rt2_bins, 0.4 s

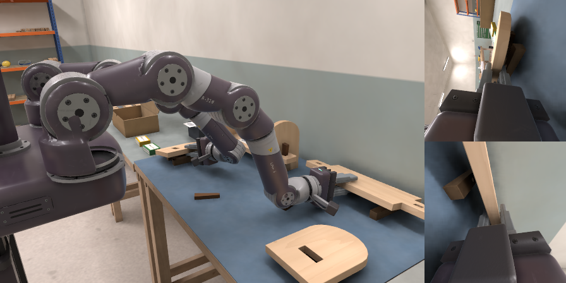R 708 -271 56, 98 -19 -11, 12 0 99, 23. L 488 246 55, -21 96 -21, -2 -21 -98, 18. Base. Camera -19 -761 476, 49 81 -33, 85 -53 -5

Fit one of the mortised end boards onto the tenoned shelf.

0 114 131 133 128 126 128 255 130 128 140 121 118 119 255 128 128 128
